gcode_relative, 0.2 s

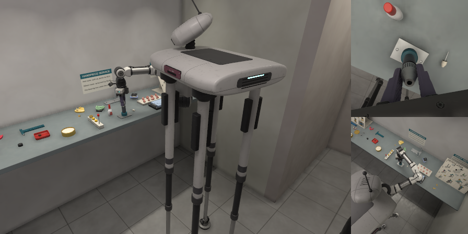R 648 224 950, -1 0 -100, 79 -62 0, 26. Base. Camera -812 691 1595, 76 -47 -45, -52 -85 1

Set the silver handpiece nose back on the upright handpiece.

G91 G1 X0.1 Y-0.1 Z-5.5 A0.0 B0.0 C-6.8 S0.0
